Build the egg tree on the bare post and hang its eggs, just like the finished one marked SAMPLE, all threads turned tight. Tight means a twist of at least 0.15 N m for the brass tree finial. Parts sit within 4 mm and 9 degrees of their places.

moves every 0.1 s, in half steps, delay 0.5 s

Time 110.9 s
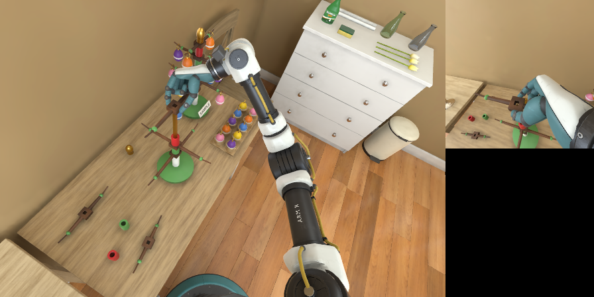C557 R489629359468574441413501549018t514524625i515568625m506545562r490543556l478541551e570631319

R501594499
R502580496
R502558496
R500538497
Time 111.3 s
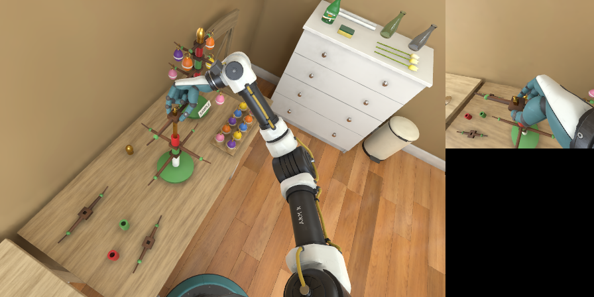C557 R489640359469574441412501548018t514524625i515568625m506545562r490543556l478541551e573633318

R500522497500498500500
hold
hold
hold
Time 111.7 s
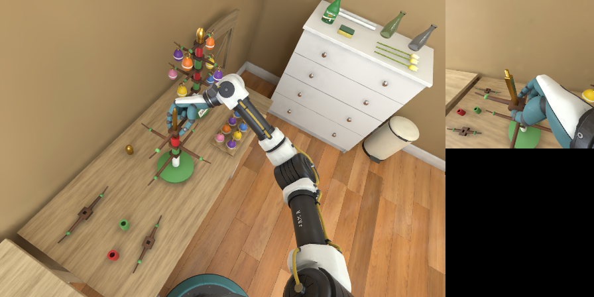C557 R489658359468574441413501548018t515524625i515568625m506545562r490543556l478541551e577638316

hold
hold
hold
Rt501506499i501494499
